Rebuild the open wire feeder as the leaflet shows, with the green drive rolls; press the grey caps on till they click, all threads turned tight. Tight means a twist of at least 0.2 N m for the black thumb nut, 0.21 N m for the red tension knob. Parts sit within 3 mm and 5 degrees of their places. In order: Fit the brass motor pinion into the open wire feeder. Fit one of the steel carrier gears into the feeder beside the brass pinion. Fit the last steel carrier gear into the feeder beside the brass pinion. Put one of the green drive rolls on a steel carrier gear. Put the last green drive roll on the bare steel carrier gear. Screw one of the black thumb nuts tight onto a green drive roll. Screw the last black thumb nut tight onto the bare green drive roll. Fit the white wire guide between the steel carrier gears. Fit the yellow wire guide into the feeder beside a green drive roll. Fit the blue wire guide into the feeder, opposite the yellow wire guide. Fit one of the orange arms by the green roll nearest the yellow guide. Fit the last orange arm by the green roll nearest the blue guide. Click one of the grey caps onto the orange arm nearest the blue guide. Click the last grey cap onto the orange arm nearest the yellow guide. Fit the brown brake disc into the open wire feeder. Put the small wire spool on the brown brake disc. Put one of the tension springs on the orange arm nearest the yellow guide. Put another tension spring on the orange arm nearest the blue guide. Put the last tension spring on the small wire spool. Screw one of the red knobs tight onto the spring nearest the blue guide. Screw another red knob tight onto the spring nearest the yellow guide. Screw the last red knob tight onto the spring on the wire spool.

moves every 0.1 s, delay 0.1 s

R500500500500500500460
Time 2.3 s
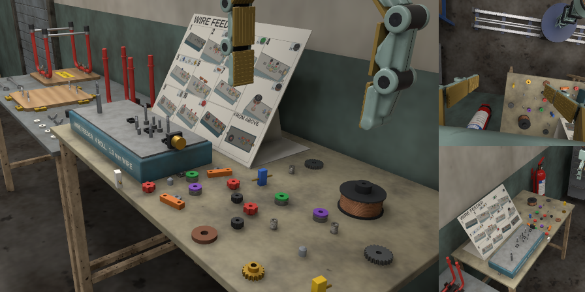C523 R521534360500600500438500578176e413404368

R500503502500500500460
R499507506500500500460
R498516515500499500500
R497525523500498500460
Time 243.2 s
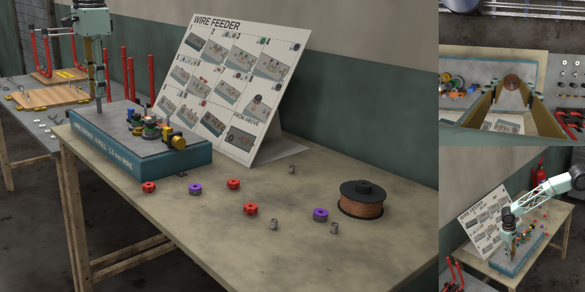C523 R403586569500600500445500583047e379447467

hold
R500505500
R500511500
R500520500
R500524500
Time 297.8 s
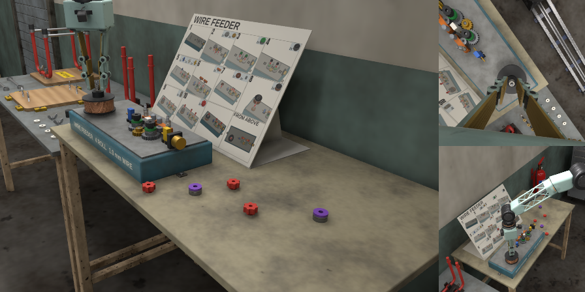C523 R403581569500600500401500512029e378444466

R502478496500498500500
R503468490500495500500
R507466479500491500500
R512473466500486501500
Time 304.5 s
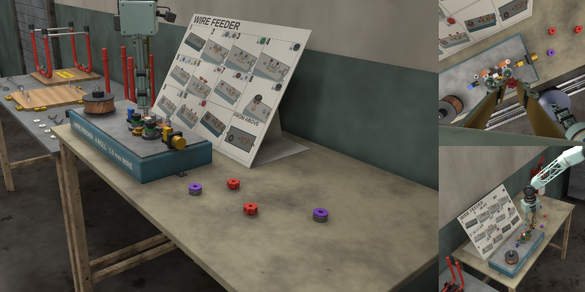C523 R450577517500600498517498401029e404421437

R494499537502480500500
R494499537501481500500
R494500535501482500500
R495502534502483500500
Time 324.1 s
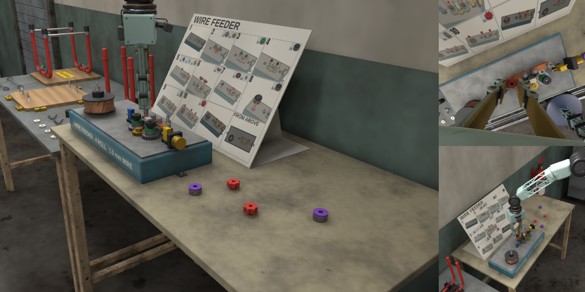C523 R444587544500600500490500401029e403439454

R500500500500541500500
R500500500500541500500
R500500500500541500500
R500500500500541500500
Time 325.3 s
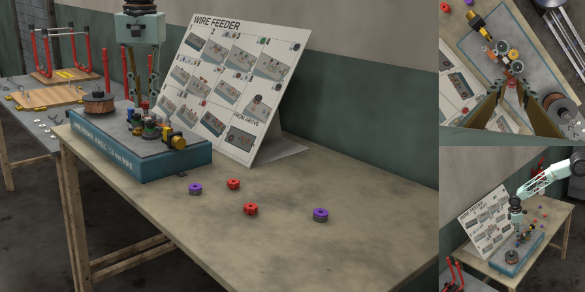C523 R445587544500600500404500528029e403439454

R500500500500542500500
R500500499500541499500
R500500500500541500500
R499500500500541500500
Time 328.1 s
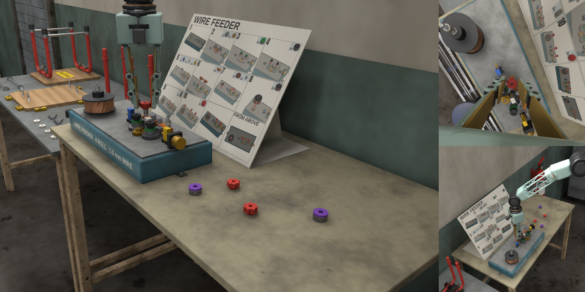C523 R445587544500600500597500524038e403439454

R500500500500459500500
R500500500500459501500
R500500500500459501500
R500500500500458500500
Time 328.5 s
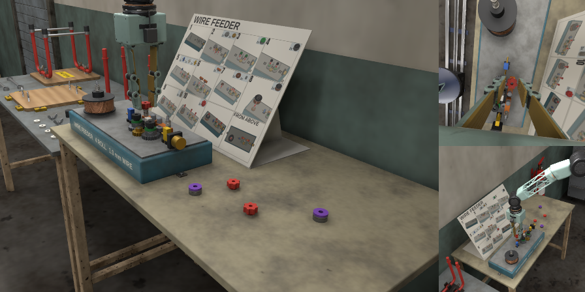C523 R445587544500600500566500575038e403439454

R500500500500458500500
R500500500500459500500
R500500500500460500500
R499500500500459500500
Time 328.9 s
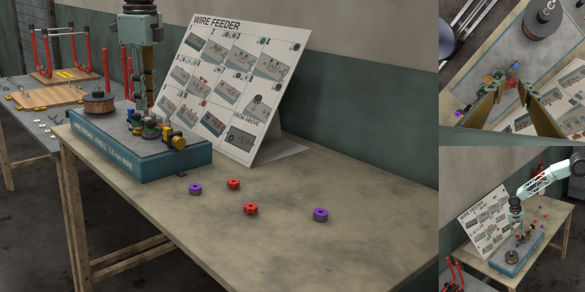C523 R445587544500600500511500599038e403439454

R500500500500459500500
R500500500500459500500
R500500500500459500500
R500500500500459500500
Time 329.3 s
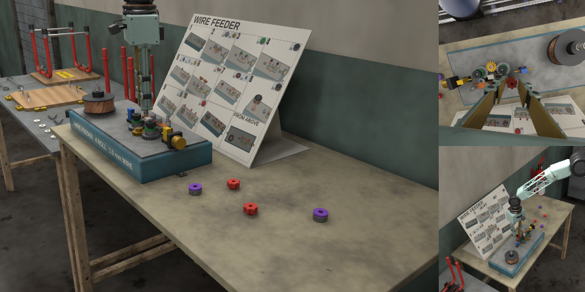C523 R444587544500600500452500588038e403439454

R500500500500459500500
R500500500500459500500
R500500500500459500500
R500501500500459500500
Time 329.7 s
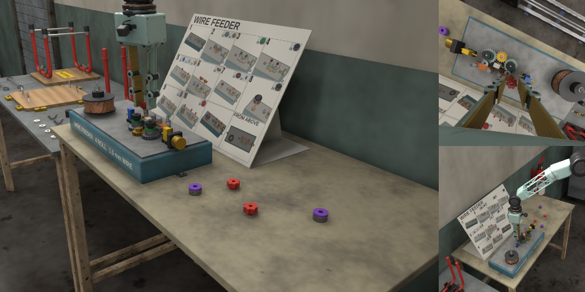C523 R445587544500600500410500544038e403439454

R500500500500459500500
R500500500500459500500
R500500500500459500500
R500500500500459500500
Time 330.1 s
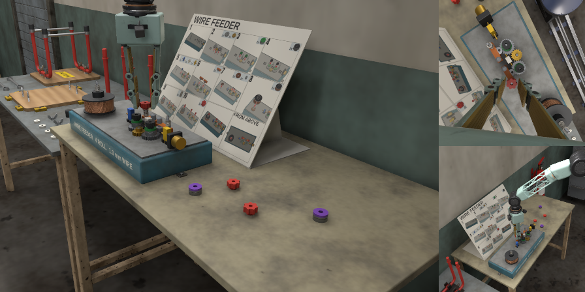C523 R444587544500600500401500485038e403439454

R500500500500459500500
R500500500500459500500
R500500500500459500500
R500500500500459500500
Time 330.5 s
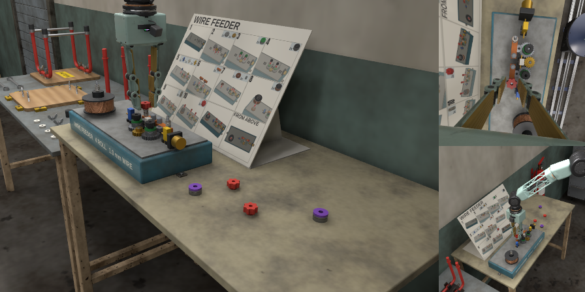C523 R445587544500600500428500431038e403439454

R500500500500459500500
R500500500500459500500
R500500500500459500500
R500500500500459500500
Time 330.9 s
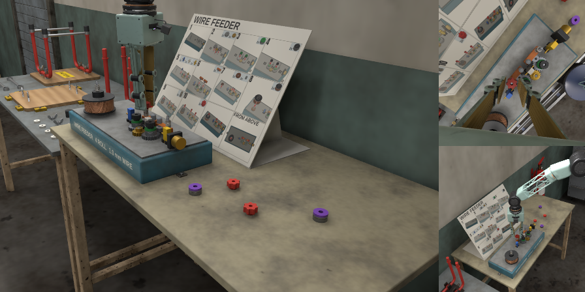C523 R445587544500600500481500402038e403439454

R500500500500459500500
R500500500500459500500
R500500500500459500500
R500500500500459500500
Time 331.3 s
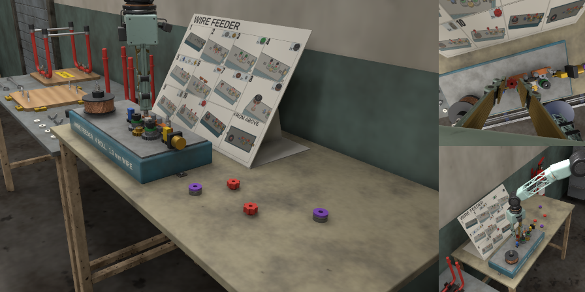C523 R445587544500600500547500412038e403439454

R500500500500459500500
R500500500500465500462
hold
R500500500500503500500
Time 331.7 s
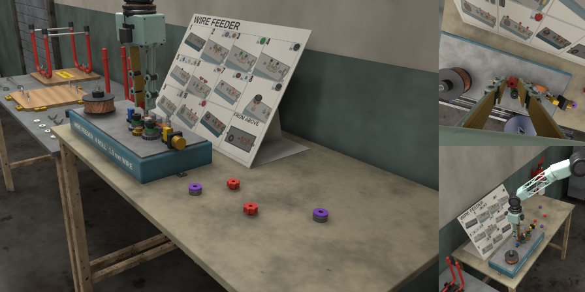C523 R445587544500600500577500436029e403439454

R500500500500523500500
R500500500500537500500
R500500500500542500500
R500500500500542500500
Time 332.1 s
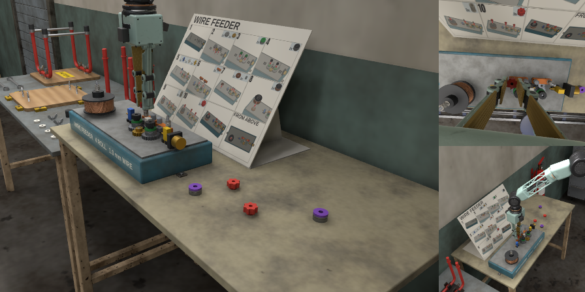C523 R445587544500600500535500406029e403439454

R500500500500541500500
R500500500500541500500
R500500500500541500500
R500500500500541500500
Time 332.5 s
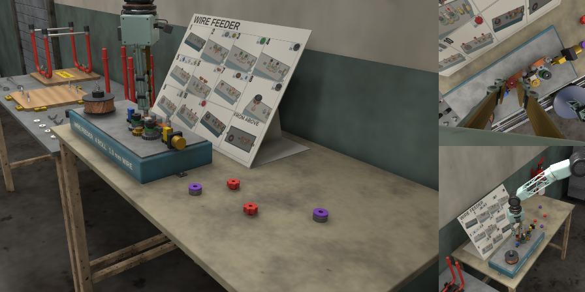C523 R445587544500600500482500402029e403439454

R500500500500541500500
R500500500500541500500
R500500500500541500500
R500500500500542500500
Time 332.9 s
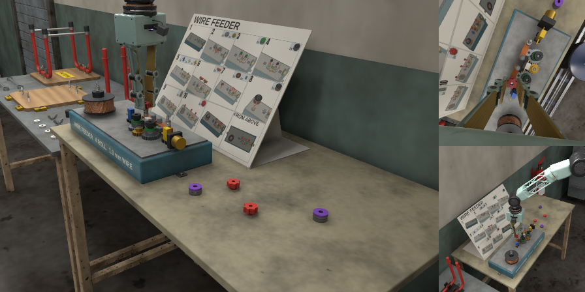C523 R445587544500600500429500429029e403439454

R500500500500542500500
R500500500500541500500
R500500500500541500500
R500500500500541500500
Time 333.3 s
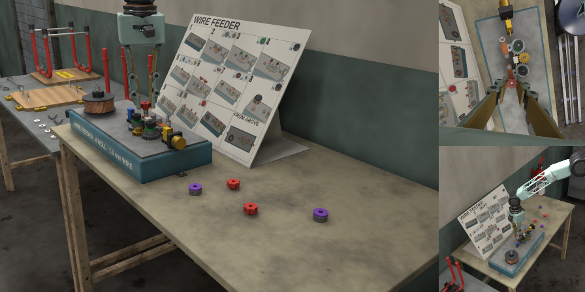C523 R445587544500600500401500483029e403439454

R500500500500541500500
R500500500500541500500
R500500500500541500500
R500500500500541500500
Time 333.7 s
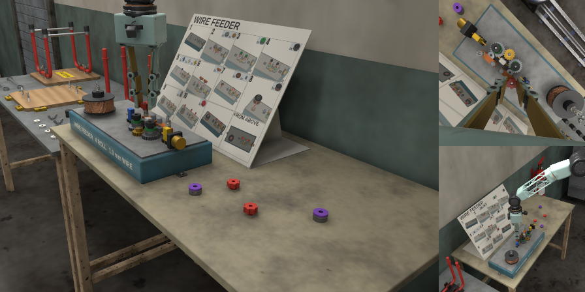C523 R445587544500600500410500543029e403439454

R500500500500541500500
R500500500500541500500
R500500500500541500500
R500500500500541500500
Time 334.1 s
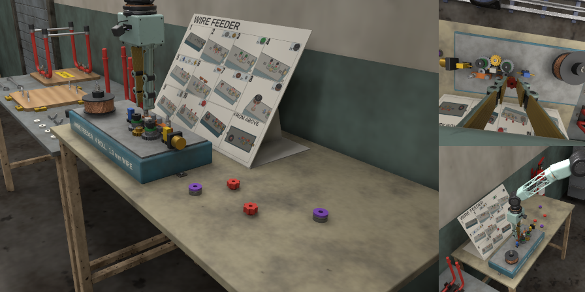C523 R445588544500600500450500587029e403439454

R499500500499541500500
R499500500499541500500
R500500500500542500500
R500500500500542500500
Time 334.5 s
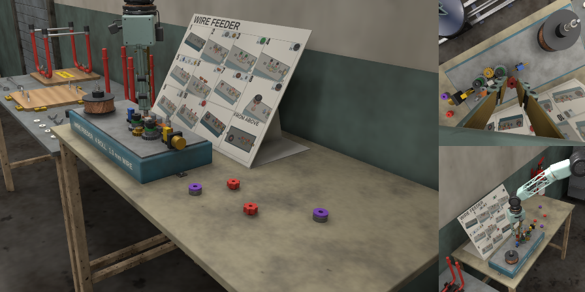C523 R445588544500600500509500600029e403439454

R500500500499541500500
R500500500500541500500
R500500500500541500500
R500500500500541501500
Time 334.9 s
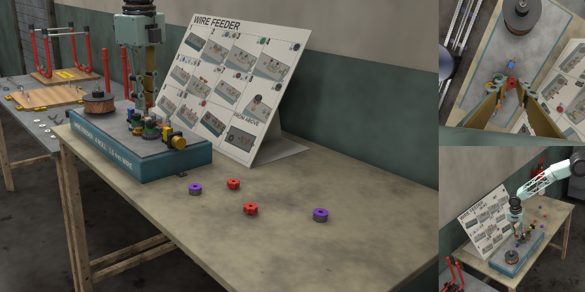C523 R445588544500600500565500576029e403439454

R500500500500541500500
R500500500500541500500
R500500500500541500500
R500500500500541500500
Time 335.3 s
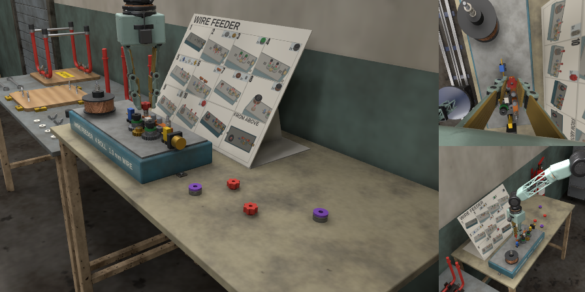C523 R445588544500600500597500525029e403439454

R500500500500541500500
R500500500500534500500
R500500500500518501500
hold
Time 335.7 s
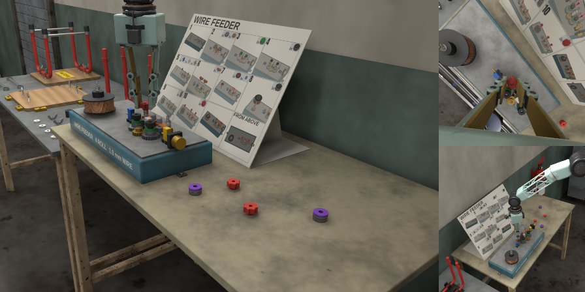C523 R445588544500600500598500480029e403439454

hold
R500500500500497500510
R500500500500492500500
R500500500500479501500
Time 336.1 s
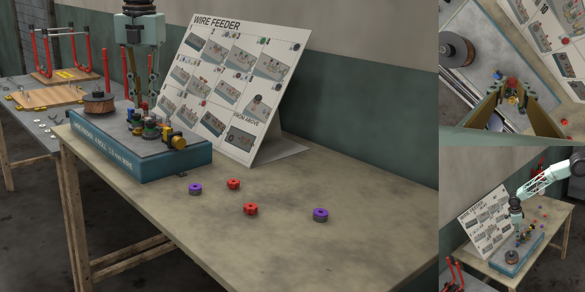C523 R445588544500600500599500484031e403439454

R500500500500466500500
R500500500500459500500
R499499500500458500500
R500500500500459500500
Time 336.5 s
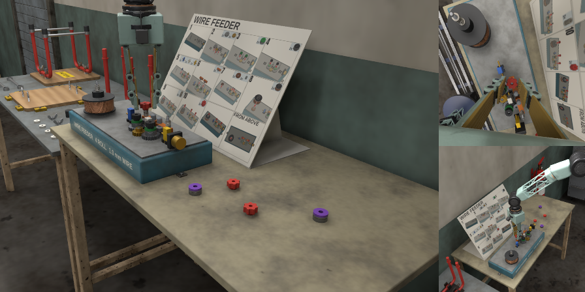C523 R445588544500600500592500539039e403439454

R500500500500459500500
R500500500500459500500
R500500500500459501500
R500500500500459501500
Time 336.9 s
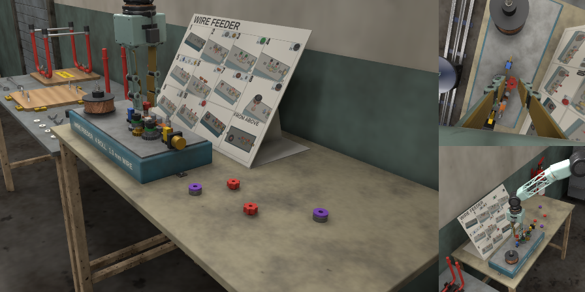C523 R444587544500600500554500584039e403439454

R501500500500459500500
R500500500500459500500
R499500500500459500500
R500501500500459500500
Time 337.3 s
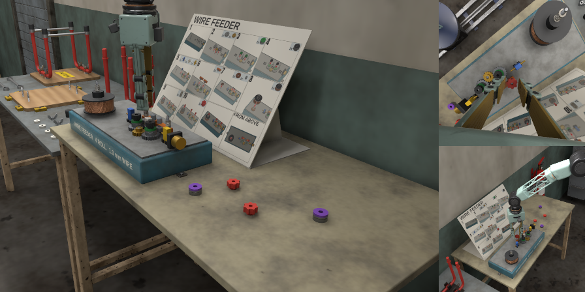C523 R445588544500600500488500599039e403439454

R500500500500459500500
R500499500500459500500
R500500500500459500500
R500500500500459500500
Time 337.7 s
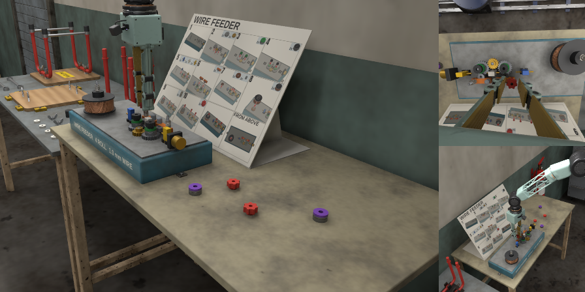C523 R445587544500600500439500579039e403439454

R500500500500458500500
R500500500500459500500
R500500500500459500500
R500500500500459500500
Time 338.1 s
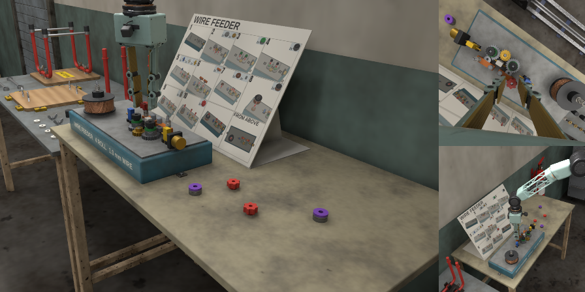C523 R445588544500600500405500530039e403439454

R500500500500459500500
R500500500500459500500
R500500500500459500500
R500500500500459500500
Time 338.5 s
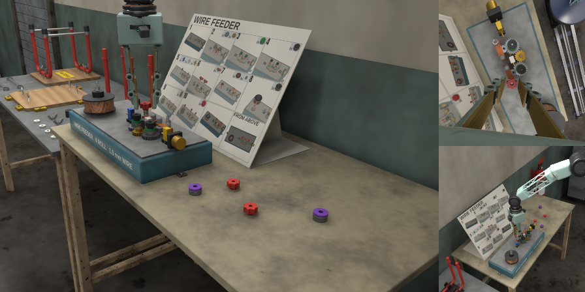C523 R445587544500600500407500462039e403439454

R500500500500459500500
R500500500500459500500
R500500500500459500500
R500500500500459500500
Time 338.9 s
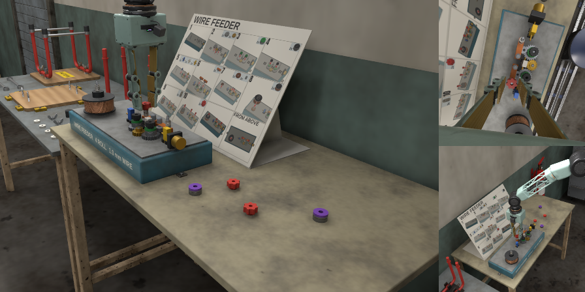C523 R445587544500600500439500420039e403439454

R500501500500459500500
R500500500500459500500
R500499500500459500500
R500500500500459500500
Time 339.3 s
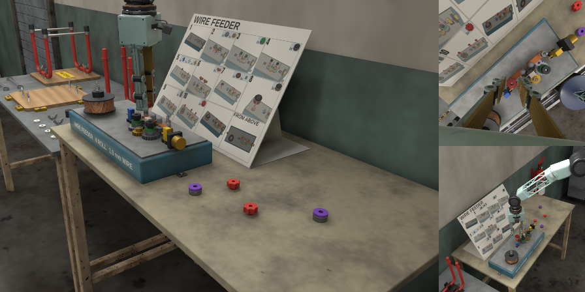C523 R445587544500600500496500400039e403439454

R500500500500459500500
R500500500500459500500
R500500500500459500500
R500500500500459500500
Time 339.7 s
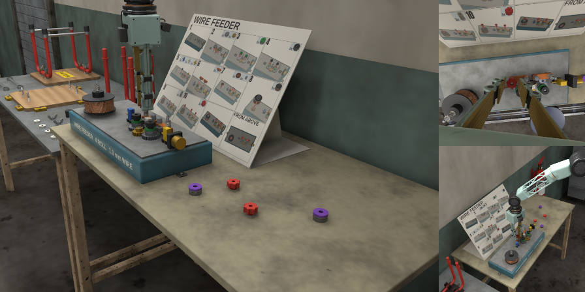C523 R445587544500600500554500416039e403439454

R500500500500465500461
hold
R500500500500504500500
R500500500500524500500
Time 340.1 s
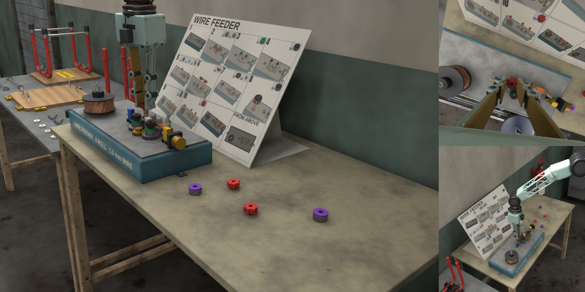C523 R445587544500600500575500434029e403439454

R500500500500536500500
R500500500500541500500
R500500500500542500500
R500500500500541500500
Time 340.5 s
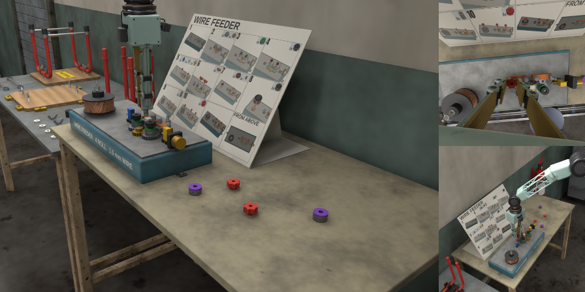C523 R445588544500600500520500402029e403439454

R500500500500541500500
R500500500500541500500
R500500500500541500500
R500500500500541500500
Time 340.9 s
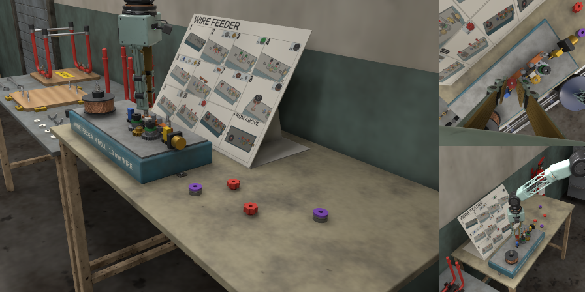C523 R445588544500600500461500408029e403439454

R500500500500541500500
R500500500500541500500
R500500500500540500500
R500500500500541500500
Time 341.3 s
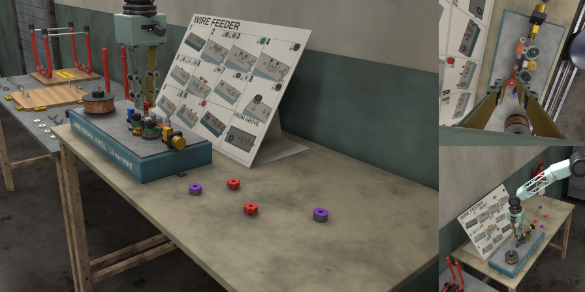C523 R445588544500600500420500440029e403439454

R500500500500541500500
R500500500500541500500
R500500500500541500500
R500500500500541500500
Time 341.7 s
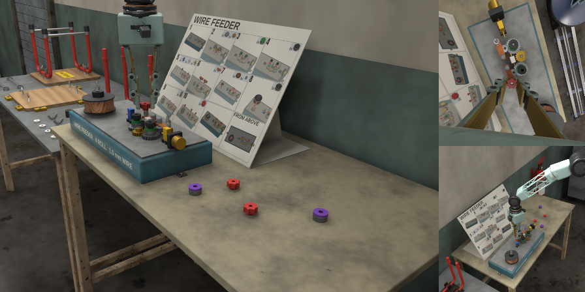C523 R445588544500600500400500497029e403439454

R500500500500541500500
R500500500500542500500
R500500500500543500500
R500500500500543500500
